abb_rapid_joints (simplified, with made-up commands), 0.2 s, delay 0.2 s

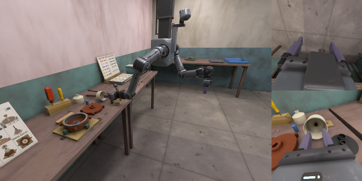R joints -10 85 -103 92 -54 -5 96, -367 -576 868, -97 -2 -24, -2 100 0, 38. L joints 24 -10 -41 89 21 -115 25, 462 -44 873, 0 0 -100, 7 -100 0, 94. Torso joints 413. Base. Camera 459 -1400 1374, -47 80 -38, 87 50 -3
T_ROB_R: MoveAbsJ [-10.0,84.9,-103.0,92.3,-53.7,-4.7,96.1], v10, fine, tool0;
T_ROB_R: g_MoveTo 37.9;
T_ROB_L: MoveAbsJ [24.4,-9.6,-40.7,89.0,21.2,-114.9,25.4], v10, fine, tool0;
T_ROB_L: g_MoveTo 94.0;
Set_torso [413.1];
Set_base [0.0,0.0,0.0];

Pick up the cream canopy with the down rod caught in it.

T_ROB_R: MoveAbsJ [-13.3,81.0,-104.7,86.2,-49.0,-1.6,95.1], v150, fine, tool0;
T_ROB_R: g_MoveTo 58.8;
Set_base [-0.2,-0.1,0.0];
